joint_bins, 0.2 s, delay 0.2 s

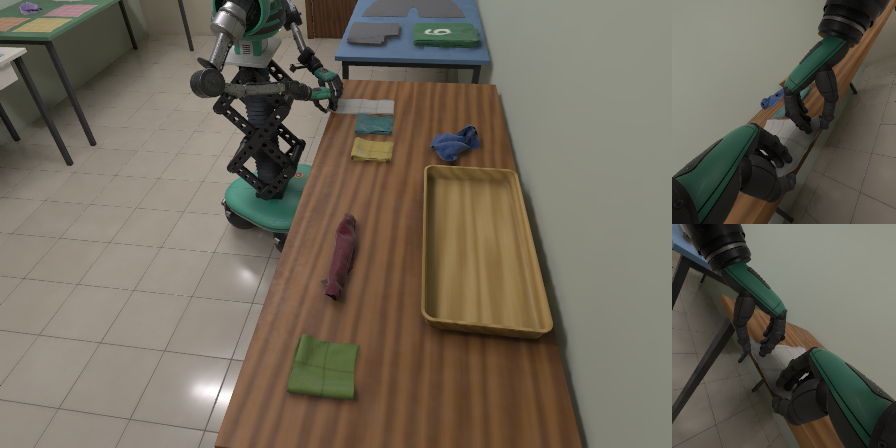R joints -27 50 -26 128 0 -18 25, 302 -104 789, 30 23 -92, 73 57 38, 14, tips 15 33 124, 21 61 126, 4 63 125, -13 60 122, -28 62 109. L joints 6 44 -65 123 -29 -36 58, 306 -12 789, 32 -25 -91, -72 57 -41, 14, tips 15 -31 124, 21 -60 126, 4 -61 125, -12 -60 122, -28 -63 109. Torso joints 300. Base. Camera 606 -1825 1680, -13 74 -66, 99 14 -3

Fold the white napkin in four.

130 128 127 128 129 127 128 3 128 130 128 128 124 128 128 125 128 128 124 128 128 124 128 130 127 128 128 130 127 127 3 128 126 128 128 132 128 128 130 128 128 132 128 129 132 128 128 128 128 128
